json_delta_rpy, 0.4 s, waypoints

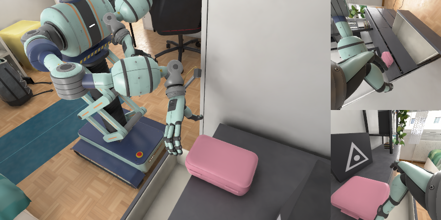R 738 -246 852, 56 -5 -83, 3 -100 8, 96, tips 15 -36 106, 21 130 107, 4 130 108, -13 130 105. L 456 -49 931, 72 41 -56, -38 91 18, 43, tips 15 -18 124, 21 -76 126, 4 -76 125, -12 -77 122. Camera 923 -615 1385, -43 57 -70, 85 51 -10

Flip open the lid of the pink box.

{"right": {"position": {"x": 10.9, "y": 5.3, "z": -8.8}, "rotation": {"roll": 1.1, "pitch": -1.4, "yaw": -3.0}, "thumb": {"thumb_x": 0.6, "thumb_y": -0.1, "thumb_z": 0.1}, "index": {"index_x": -0.1, "index_y": 0.0, "index_z": 0.0}, "middle": {"middle_x": 0.1, "middle_y": 0.2, "middle_z": 0.6}, "ring": {"ring_x": 0.1, "ring_y": -0.6, "ring_z": 0.4}}, "left": {"position": {"x": 1.3, "y": -1.7, "z": -4.2}, "rotation": {"roll": 2.2, "pitch": -1.3, "yaw": -2.0}, "thumb": {"thumb_x": 0.1, "thumb_y": 0.3, "thumb_z": 0.0}, "index": {"index_x": 0.0, "index_y": 0.7, "index_z": -0.6}, "middle": {"middle_x": 0.0, "middle_y": -0.2, "middle_z": 0.0}, "ring": {"ring_x": 0.0, "ring_y": 0.2, "ring_z": 0.0}}}
